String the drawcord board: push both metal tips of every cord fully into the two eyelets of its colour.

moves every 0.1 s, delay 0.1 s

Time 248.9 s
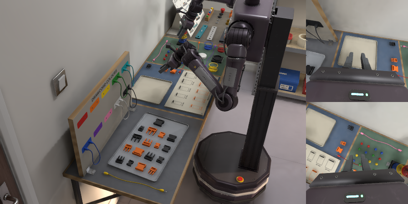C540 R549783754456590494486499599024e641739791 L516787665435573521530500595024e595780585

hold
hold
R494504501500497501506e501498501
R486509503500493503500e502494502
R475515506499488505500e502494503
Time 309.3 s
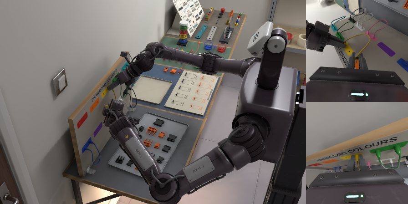C540 R453756582424565502535539585024e573738604 L455758550474539588464581454010e512742424

R502498499
R506496499
R512494499500500501500
R521493500501500500500
R528494501502498499500 L502499501
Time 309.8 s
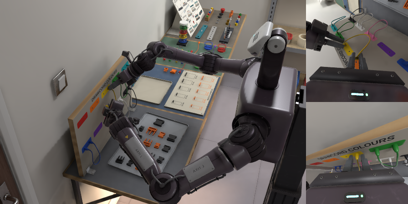C540 R457754581424565502535539585024e576739605 L455758550474539588464581454010e512742424

R533503505504496497500 L504499506500497500500
R536514510507494496500 L506499513500494500500
R537522514509492495500 L508499523501490499500
R538527517509492493500 L509498530502487499500
R539529518509491493500 L509498532502486499500
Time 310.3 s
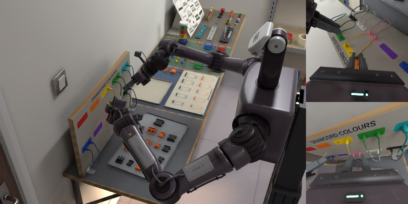C540 R475760586428570502528526592024e590741613 L458757558465538585470582451010e512745431

R539528518509490493500 L505498529502488500500
R539528517509490493500 L498499522501491500500
R538528516508490493500 L492499514500495500500
R536527515508491493500e529493510 L491499507500498500500
R532523513507491494500 L493499502
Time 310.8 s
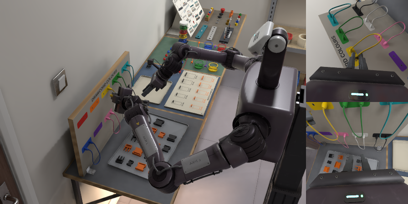C540 R497777595438579502512508599024e609740620 L457757571451537579479583448010e511747443

R525518509505493496500 L497498499501500500500
R516511506503496497500 L499498498
R508504502
R502501500
hold
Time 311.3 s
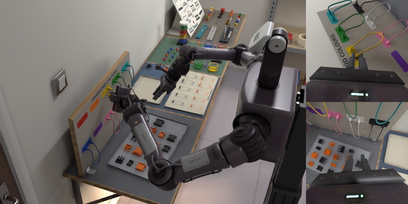C540 R506784599443582502504500600024e616738621 L456757571451537579479583448010e511747443

L501499499
hold
hold
R501498498
L501499498
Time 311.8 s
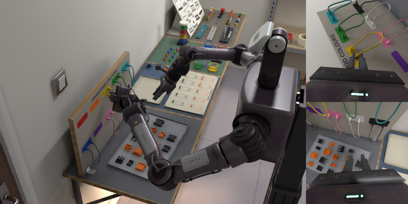C540 R506784600443582502504501600024e615738621 L456757571451537579479583448010e511747443

hold
hold
L501499498
hold
hold
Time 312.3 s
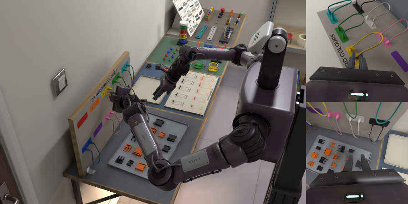C540 R506784599443582502504501600024e615738621 L456757571451537579479583448010e511747443

L499499499
L497500499
L497500499
L498499499
L498499499
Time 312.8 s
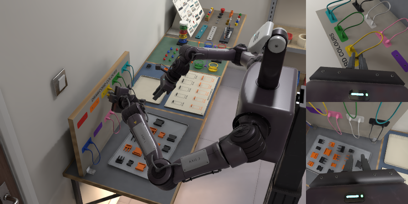C540 R506784599443582502504501600024e615738621 L454757571451537579479583448010e511746444

L498499499
L499499499
L499499499
L499499500
L499499500
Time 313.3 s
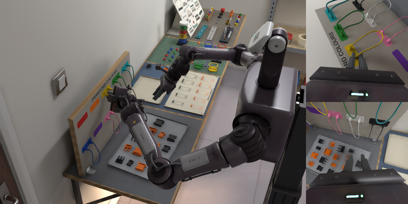C540 R506784599443582502504501600024e615738621 L453757572451537579479583448010e511746445

L499499500
R500499499 L498499500
L498499500
L497499500
hold
